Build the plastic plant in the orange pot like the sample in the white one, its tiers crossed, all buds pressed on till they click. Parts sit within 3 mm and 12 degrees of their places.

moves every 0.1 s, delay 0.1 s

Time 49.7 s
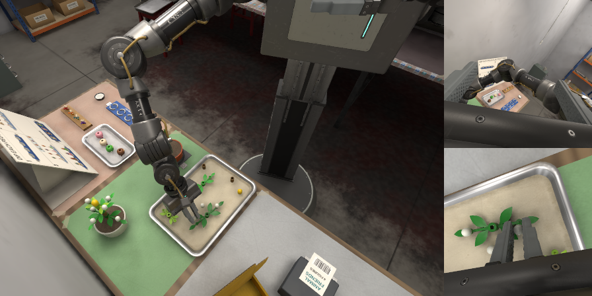C553 R476704331533588466427500432013e437597395 L535541370401507515512473596110e641554313

R503510498
R501508499500500500500
R500507500501500499500
R500508501502500497500
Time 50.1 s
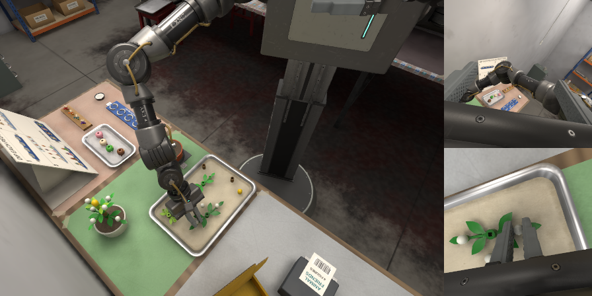C553 R478708329532588466427500432013e440600393 L535541370401507515512473596110e641554313

R499508501504500497500
R499508501504500497500
R499509501504500498500
R499512502503500500500
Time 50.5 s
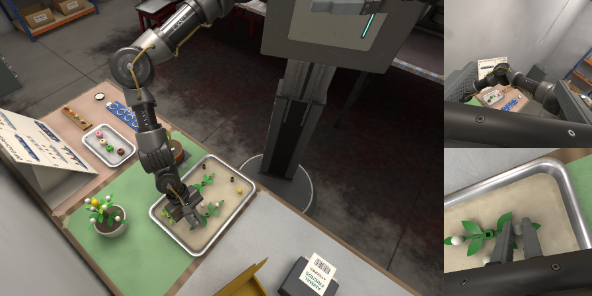C553 R478710329536588469427506432013e442602392 L535541370401507515512473596110e641554313

R499512503
R499509503
R499503501500500500500
R500498500499500500500
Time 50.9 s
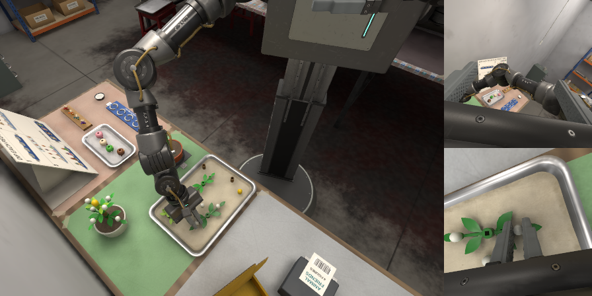C553 R478711329536588471427507432013e443603391 L536541371401507515512473596110e641554313

R500494500498500501500
R500492500497500503500
R501492500496500504500
R501494501497500504500
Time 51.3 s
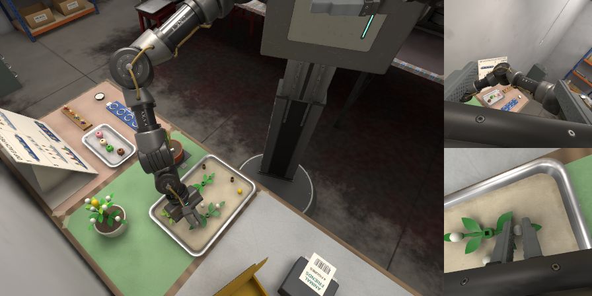C553 R478710329535588469427505431013e441602392 L535541370401507515512473596110e641554313

R500496500498500502500
hold
R500500500
hold
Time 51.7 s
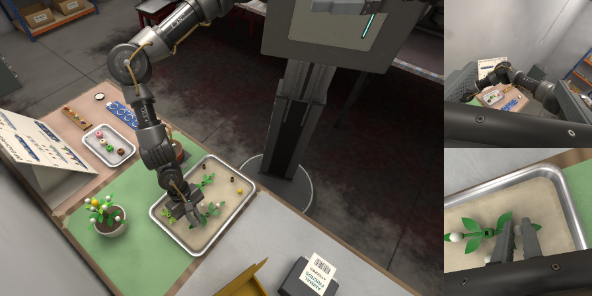C553 R478708329532588466427500431013e440600393 L535541370401507515512473596110e641554313

hold
hold
R500493500
R500484501
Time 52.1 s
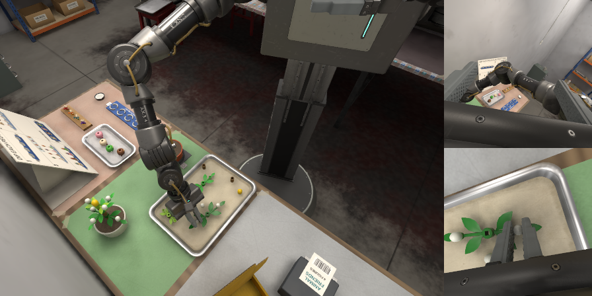C553 R478708329532588466427500431013e440600393 L535541370401507515512473596110e641554313

R497470505500503500500e485477508
R493460512500506500500e478470516
R487457522500511500500
R483459531500515500500
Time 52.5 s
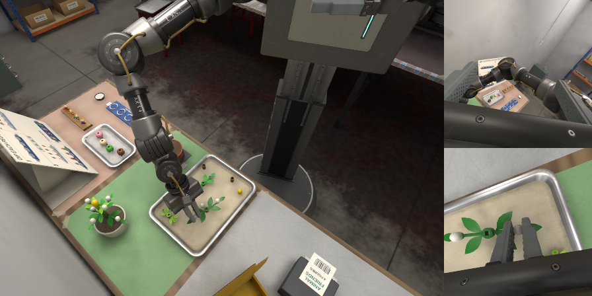C553 R477698331531588464425500434013e435593397 L535541370401507515512473596110e641554313

R479467537500518499500
R478473539500520499500
R477479539501520500500
R478481538501520500500
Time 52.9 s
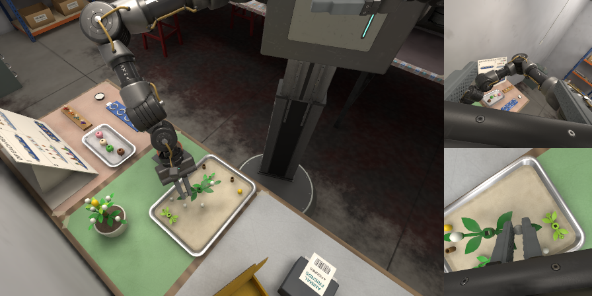C553 R469684345522588458411500454013e424584414 L535541370401507515513473596110e641554313

R478482538500520500500
R478484539500520500500
R478485540500520500500
R478486539500520500500
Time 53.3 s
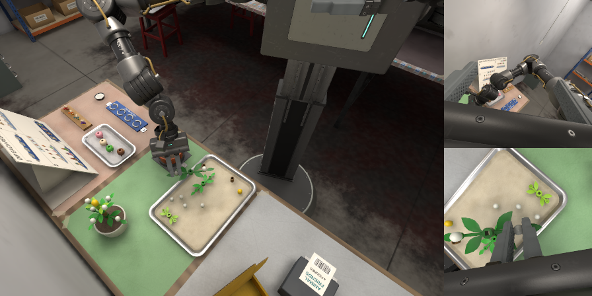C553 R461676360510588454402500480013e419580432 L535541370401507515513473596110e641554313

R477486539500520500500
R478487539500520500500
R479488539500520500500
R480489539500520500500
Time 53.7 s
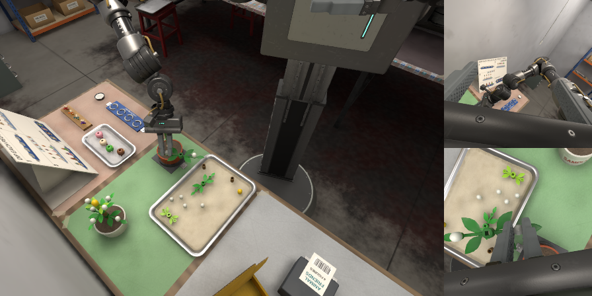C553 R452671376497588453400500507013e418576450 L535541370401507515513473596110e641554313

R480491539501520500500
R481493539501520500500
R482494539500519500500
R483495537500519500500
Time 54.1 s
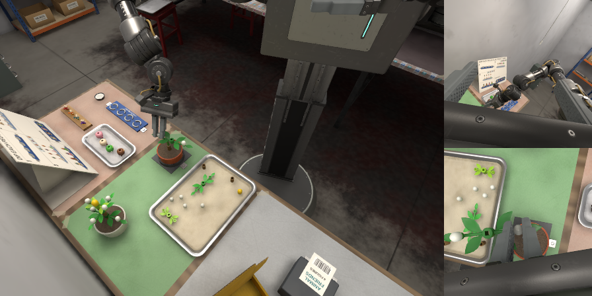C553 R444667391484588456406500534013e420572466 L535541370401507515513473596110e641554313

R487497532500516500500
R491498526500513500500e507495522
R494498518500509500500e506497516
R496499510500506500500e503499509
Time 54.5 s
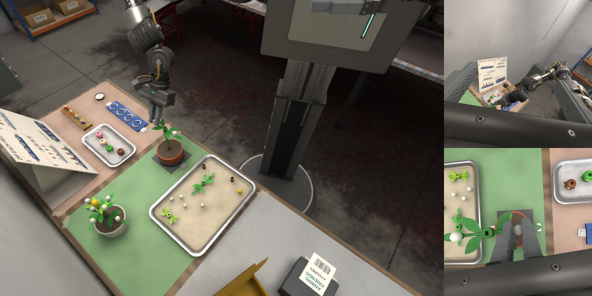C553 R439666405475588460416500554013e423568477 L535541370401507515512473596110e641554313

R498500505e501499503
Re500500501
hold
hold
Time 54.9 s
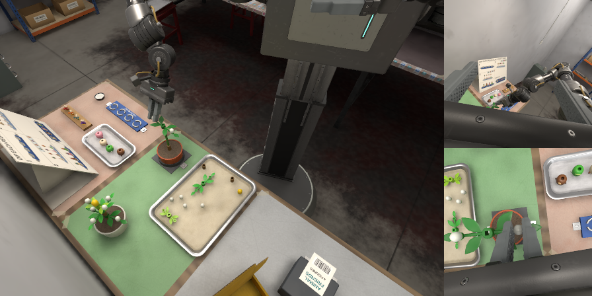C553 R438665407473588462419500558013e424568480 L535541370401507515512473596110e641554313

hold
R500504500
R500509501
R500513501
R500514501
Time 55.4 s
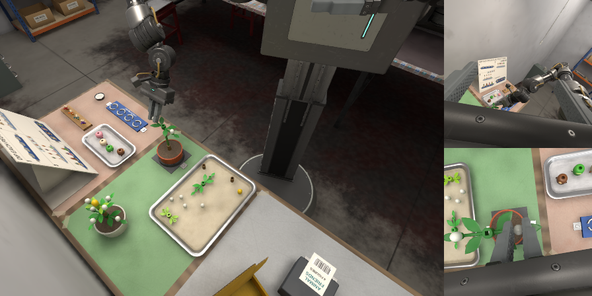C553 R438667407473588462419500558013e424568479 L535541370401507515512473596110e641554313

R500515500500500501500
R500519500
R500527500
R500534500
